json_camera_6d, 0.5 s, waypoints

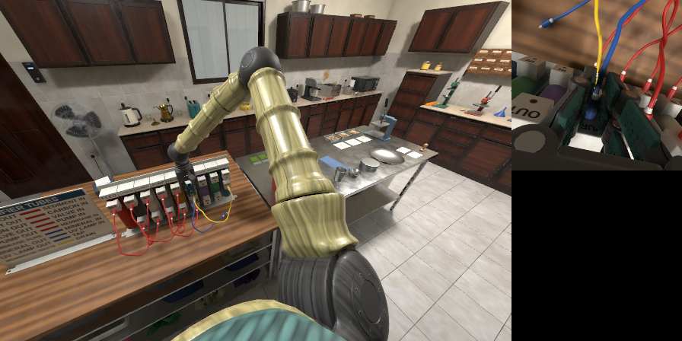R -335 104 882, 0 81 59, -89 27 -36, 13. Base. Head -54 36. Camera 843, 0 -80 -59
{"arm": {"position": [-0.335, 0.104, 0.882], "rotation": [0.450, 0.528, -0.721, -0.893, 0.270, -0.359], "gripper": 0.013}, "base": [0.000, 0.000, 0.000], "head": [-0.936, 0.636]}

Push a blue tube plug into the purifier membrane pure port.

{"arm": {"position": [-0.336, 0.104, 0.883], "rotation": [0.450, 0.528, -0.721, -0.893, 0.270, -0.360], "gripper": 0.030}, "base": [0.000, 0.000, 0.000], "head": [-0.935, 0.636]}
